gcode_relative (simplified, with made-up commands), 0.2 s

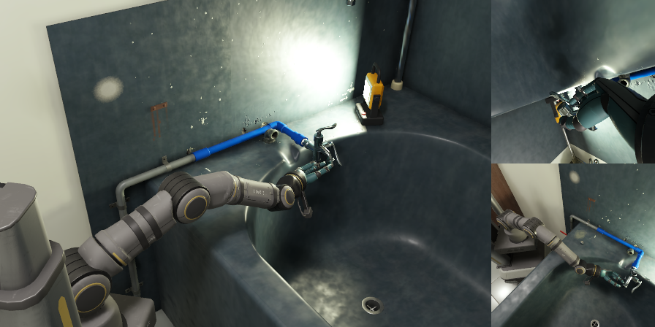R 648 -450 569, 56 -81 19, 79 46 -40, 17, tips 12 19 104, 13 60 105, 5 36 63. Camera -579 -432 1442, 80 13 -58, 17 -99 0

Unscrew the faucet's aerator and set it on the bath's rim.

G91 G1 X8.6 Y-6.6 Z1.3
